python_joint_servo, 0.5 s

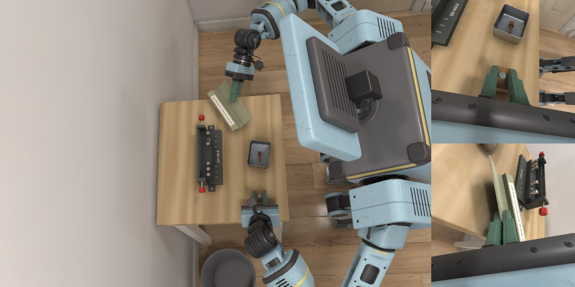R joints 68 67 -40 119 -72 44 -110, 492 -197 40, 30 82 -49, 51 30 81, 3. L joints 73 60 -38 125 -76 67 -40, 421 155 46, 0 -76 -65, -100 1 0, 19. Torso joints 293. Base. Camera 382 450 1392, 12 -34 -93, -99 2 -14
right.servo_j([1.193, 1.177, -0.701, 2.083, -1.261, 0.769, -1.916])
right.gripper.move(0.003)
left.servo_j([1.281, 1.044, -0.671, 2.189, -1.324, 1.174, -0.699])
left.gripper.move(0.019)
torso.move(0.293)
base.move(0.000, 0.000, 0.000)

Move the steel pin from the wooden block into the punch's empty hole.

right.servo_j([1.190, 1.178, -0.698, 2.084, -1.257, 0.765, -1.920])
right.gripper.move(0.000)
left.servo_j([1.291, 1.043, -0.667, 2.191, -1.317, 1.181, -0.689])
left.gripper.move(0.000)
